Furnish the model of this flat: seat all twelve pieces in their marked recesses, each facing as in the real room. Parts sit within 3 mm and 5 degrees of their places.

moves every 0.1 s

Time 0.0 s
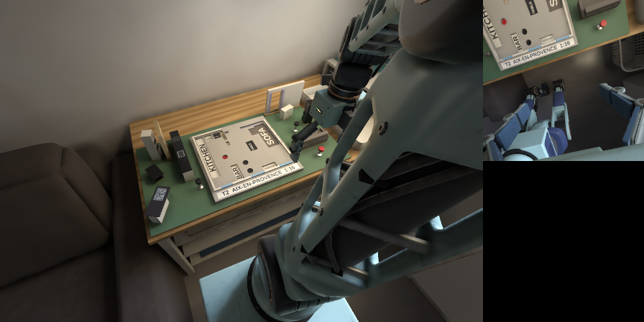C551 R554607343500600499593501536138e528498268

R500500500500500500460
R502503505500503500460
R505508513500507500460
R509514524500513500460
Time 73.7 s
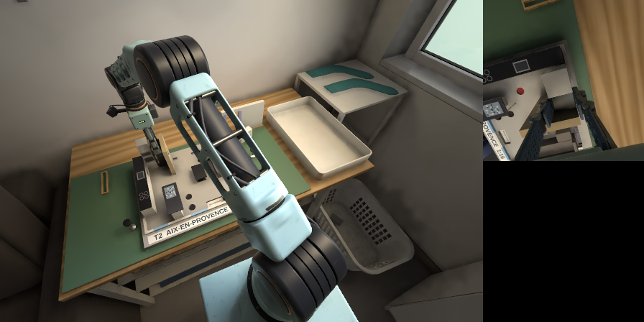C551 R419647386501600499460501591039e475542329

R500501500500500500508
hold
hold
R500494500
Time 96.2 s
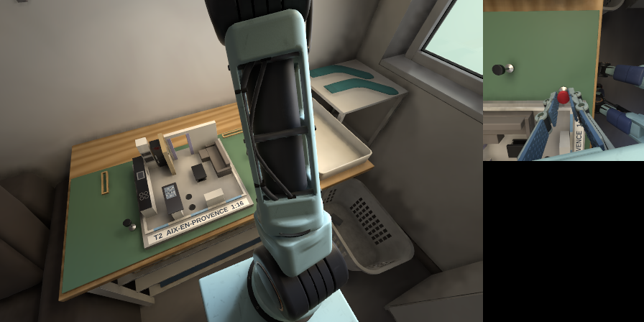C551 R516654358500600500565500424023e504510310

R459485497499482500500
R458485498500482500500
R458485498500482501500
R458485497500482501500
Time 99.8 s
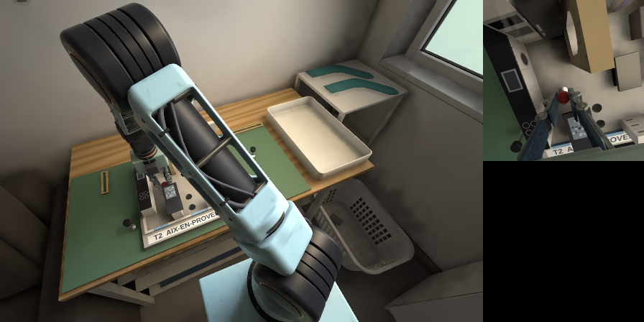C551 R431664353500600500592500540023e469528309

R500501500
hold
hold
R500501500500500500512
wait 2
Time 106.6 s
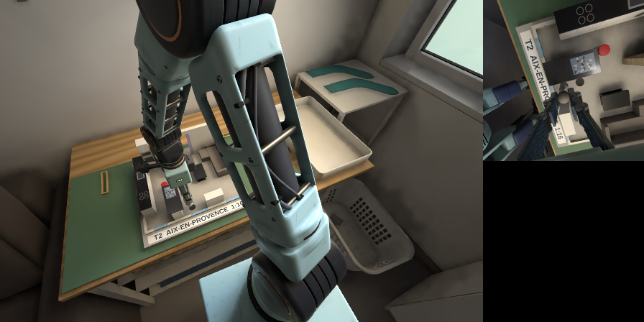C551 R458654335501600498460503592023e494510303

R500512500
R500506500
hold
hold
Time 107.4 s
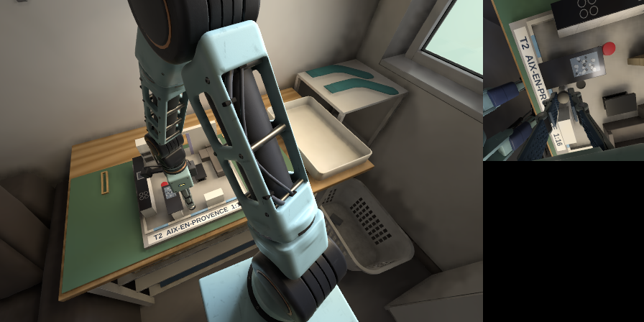C551 R458659335501600498460502592023e491513306

R500506500
R500506500
R500506500
R500506501
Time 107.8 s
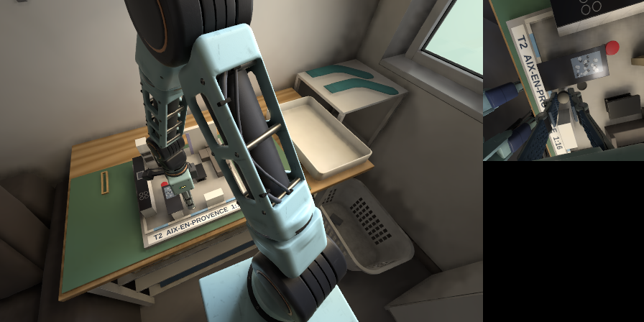C551 R458662335501600498460502592023e490514308

hold
hold
R500501500500500501500
hold
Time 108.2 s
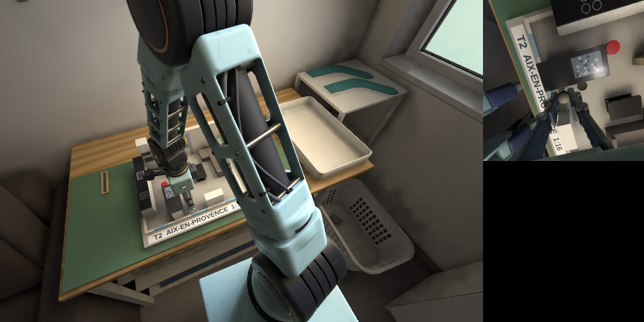C551 R458662335501600498460502592023e490515309

hold
R499501500500500500516
hold
hold
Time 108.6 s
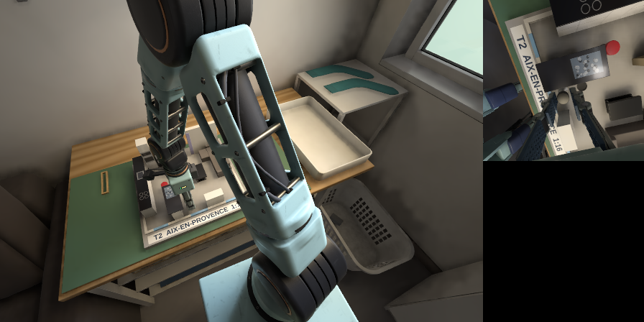C551 R458662335501600498460503592037e490515309

hold
R500498500
R500489500
R503479502500501500500
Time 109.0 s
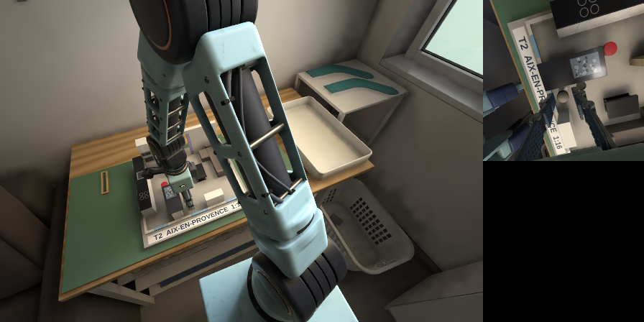C551 R457660335500600498460502592039e491514307

R513476512500505500500
R523478525500509500506
R530485534500512500500
R534492539500513500500
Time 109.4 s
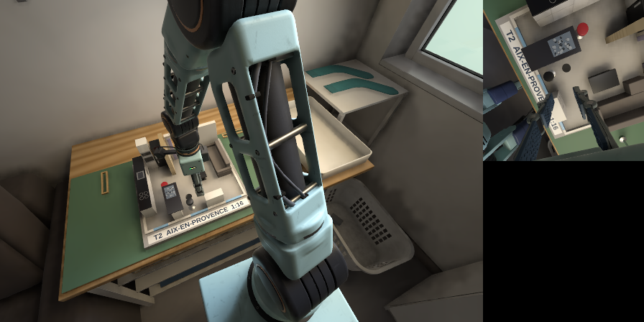C551 R468651346500600498473502596045e499509306

R536495541500514500500
R537496541500514499500
R537496541501515499500
R536497540501514499500
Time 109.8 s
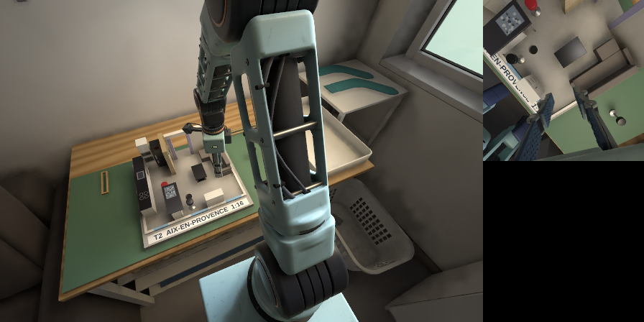C551 R484649364500600498495502600045e506511312

R536496540501514500500
R536496540501514500500e508508515
R537496541501514499500
R535497540500514499500
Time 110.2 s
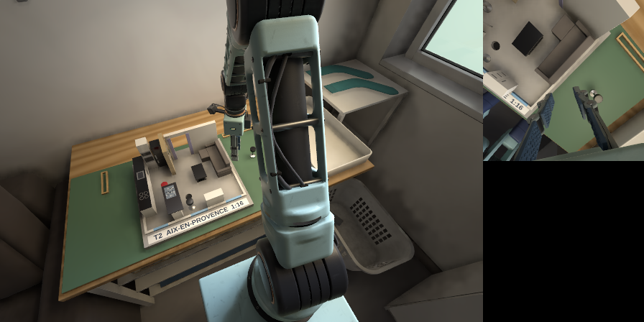C551 R497648379500600498513502599045e510515319

R536499540500514499500
R534503538501514500500
R527511530501511500500
R520517522501508499500
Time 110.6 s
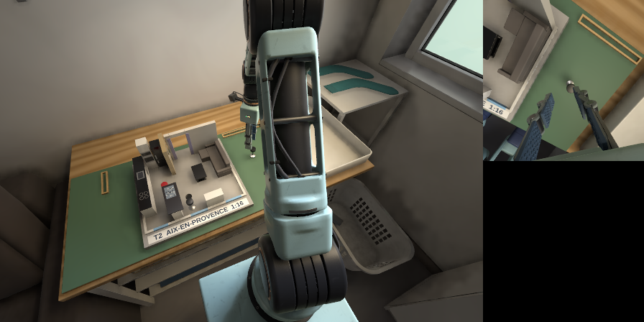C551 R511649395499600498532502595045e514522329

R511518513501504499500
R505515506501502500500
R501509501
hold
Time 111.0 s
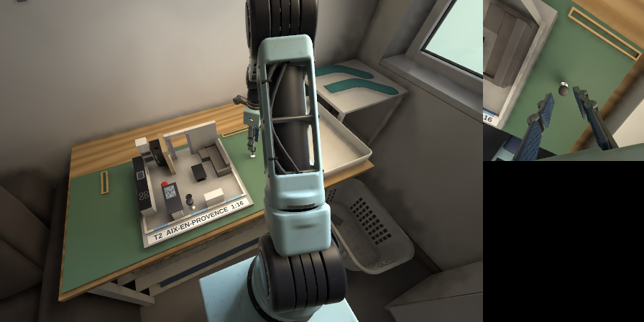C551 R515656398500600499536501593045e515526333

hold
hold
R500505500
R500511501
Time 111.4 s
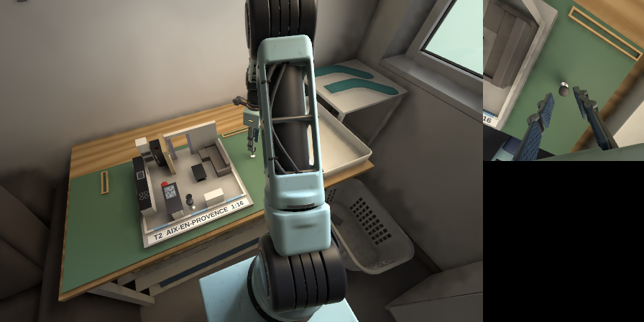C551 R514657398500600499536501593045e515527334

R499516501
R499517500
R500515500
R500511500
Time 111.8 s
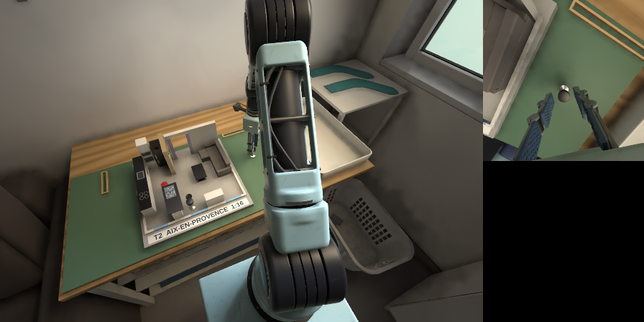C551 R514664398500600499536501593045e515530337

R500506500
R500503500
hold
hold
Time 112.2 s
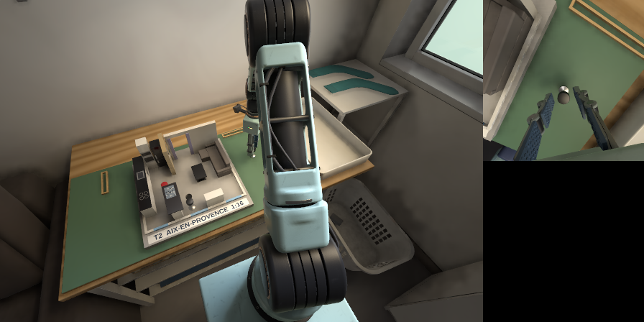C551 R514665399500600499536501593045e515531338

R500500500500500500460
R500500500500500500460
R500500500500500500460
R500500500500500500466
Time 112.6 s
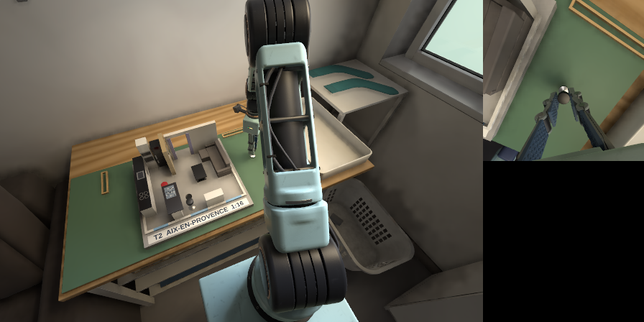C551 R514665399500600499536501593024e515531338

hold
hold
hold
hold
R500490500
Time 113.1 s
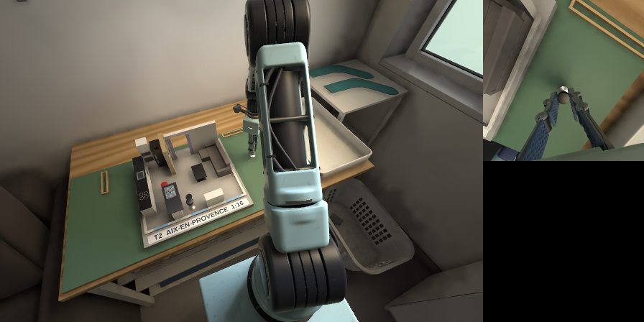C551 R514665399500600499536501593023e515531338

R499478499
R494466495500498500500
R488460490500496500500
R479460482500492500500
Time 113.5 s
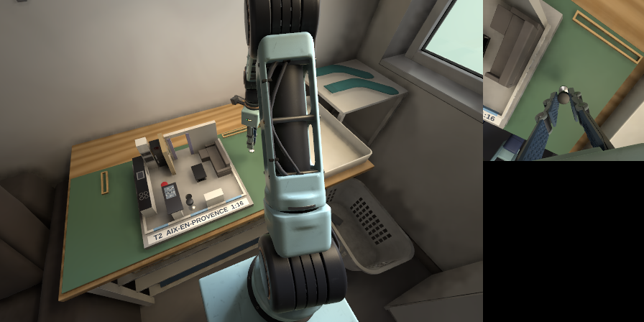C551 R512652397500600500533500594023e514523330

R472468474499489500500
R466478470499487499500
R463487468499487499500
R461495467500486500500
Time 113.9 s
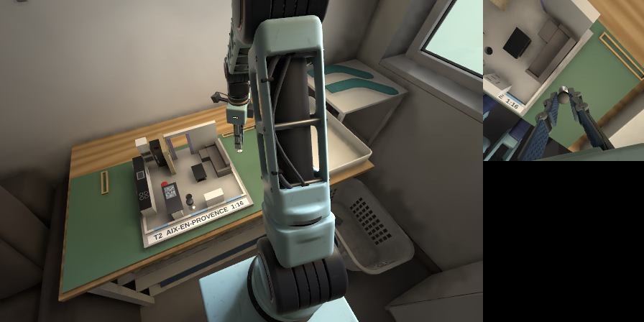C551 R498641384501600499516500599023e511514319

R460499466500486501500
R460502466499486501500
R460503466499486500500e485495486
R460504467500485500500
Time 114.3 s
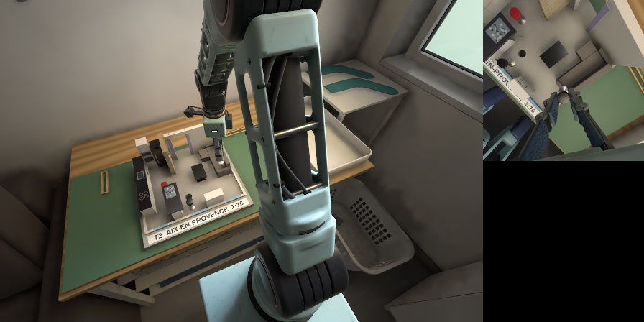C551 R480642369501600499494501600023e505511311

R461504466500486500500
R461505466499486501500
R461506466499486501500
R463511469500486500500
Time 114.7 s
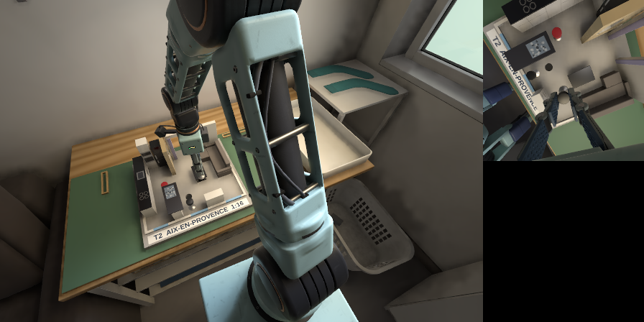C551 R466644357500600499476501597023e500510306

R467517472500488500500
R476523479499492501500
R485525488499495501500
R493521495
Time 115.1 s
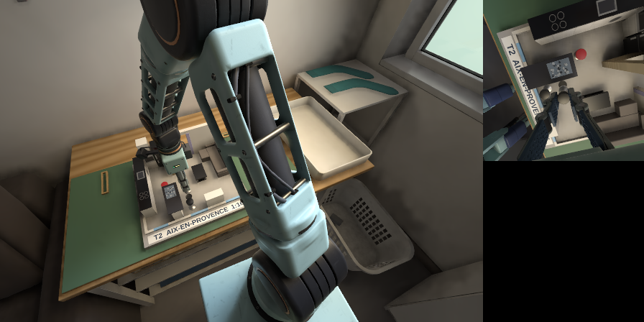C551 R453653346501600499460501592023e492513309

R498515499
R501508500
hold
hold
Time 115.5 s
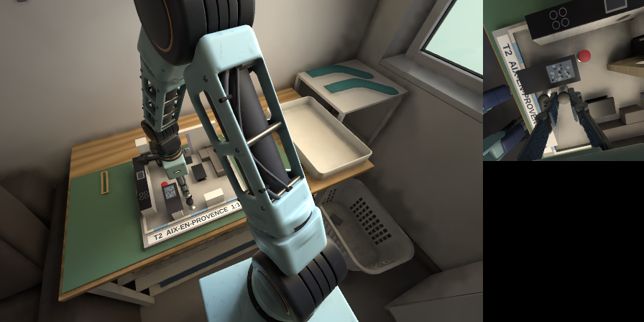C551 R453657345500600499460501592023e490515311

hold
R500502500
R500504500501500500500
R500506500
R500506500
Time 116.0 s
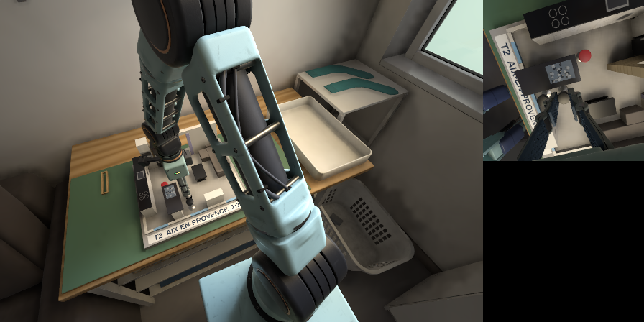C551 R453659345500600500460500592023e490516311

R500506500
R500506500
R500506500
R500505500
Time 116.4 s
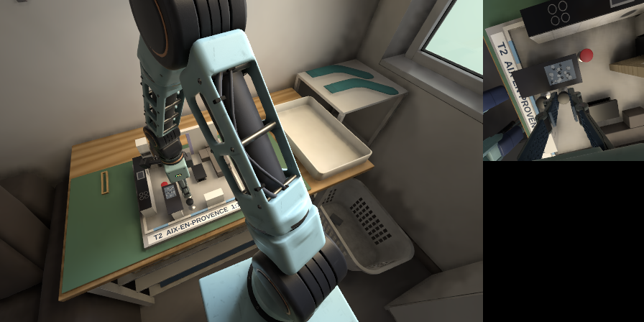C551 R453661345500600500460500592023e488517312

R500503500
hold
hold
R500501500500500500510
hold
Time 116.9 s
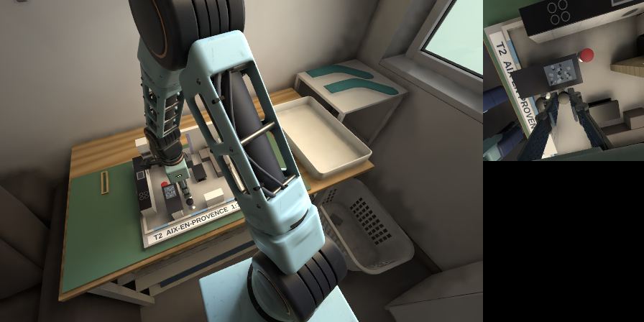C551 R453662345500600500460500592024e488518313

hold
hold
R500495500
R499486500
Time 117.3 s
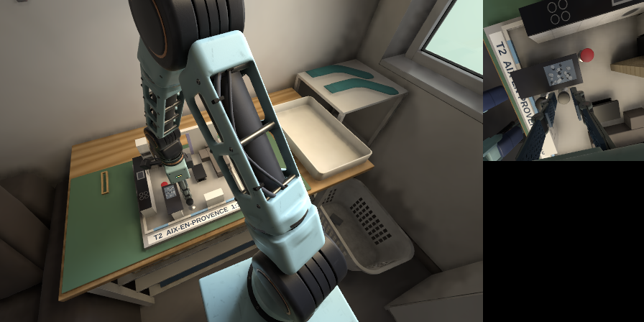C551 R453661345500600500460500592033e488518312

R500476498
R503467495
R505460490500500500540
R507457484500500500540
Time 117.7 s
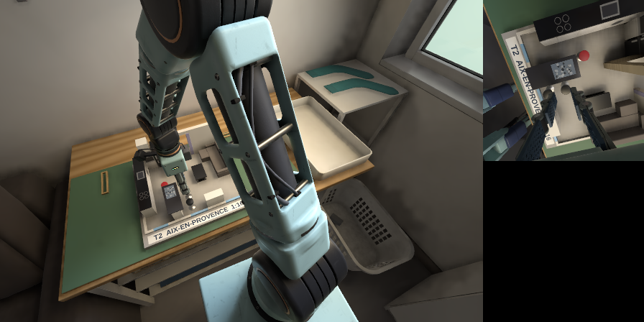C551 R453650344500600500460500592033e495510304

R508458481500500500540
R509461481499500499540
R508466484499500499533
R506471487
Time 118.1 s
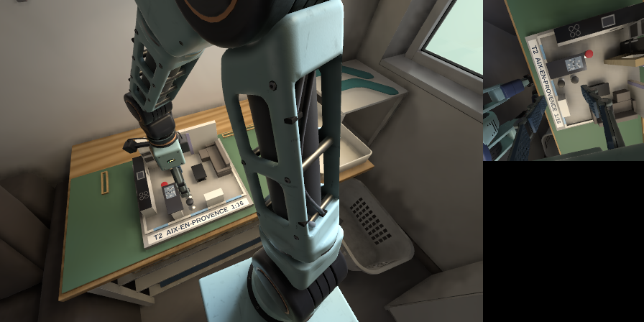C551 R457631335500600500460500592085e506502290

R505478489
R504485493
R502491496
hold
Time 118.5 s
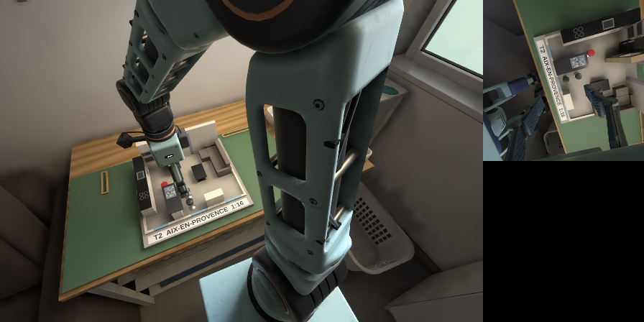C551 R458623332500600500460500592090e510500284

hold
hold
R500500500
hold
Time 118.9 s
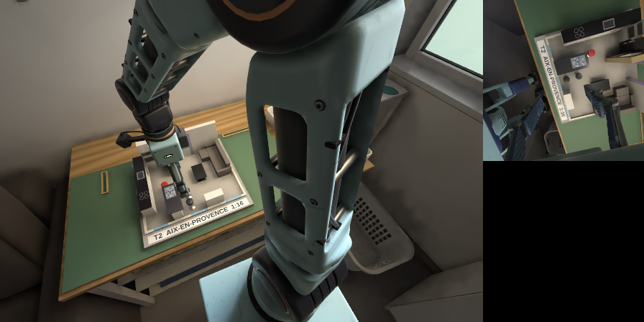C551 R458623332500600500460500592090e510500284

hold
hold
hold
hold
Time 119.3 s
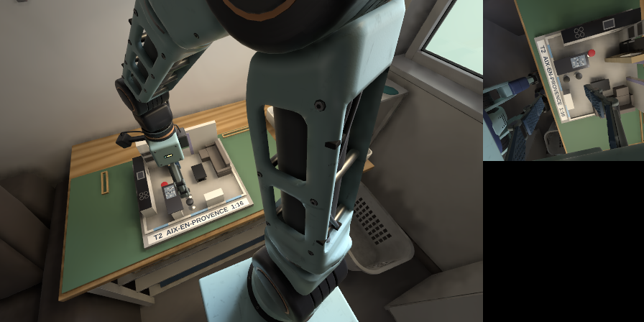C551 R458623332500600500460500592090e510500284

hold
hold
hold
hold
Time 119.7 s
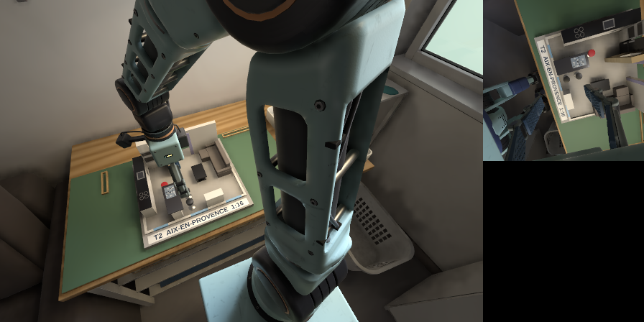C551 R458623332500600500460500592090e510500284

done
